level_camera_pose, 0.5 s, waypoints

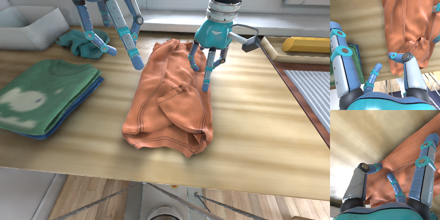R 113 224 301, -3 100 -1, -99 -3 14, 20, tips 0 -17 123, 94 0 111, 0 16 123, -96 0 108. L -87 125 239, 7 100 -1, 87 -5 50, 25, tips 0 19 123, 96 0 108, 0 -19 123, -96 0 109. Base. Head 0 56. Camera 239, 0 83 56, 100 0 0
R528556325497600499401497514020t500500500i500500500m500500500r500500500 L478531310507600499587495550025t500500500i500500500m500500500r500500500 B500500500 E500500

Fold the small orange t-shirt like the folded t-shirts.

R528556325498600499401498514000t500529481i494500505m500462471r507500506 Li499500500
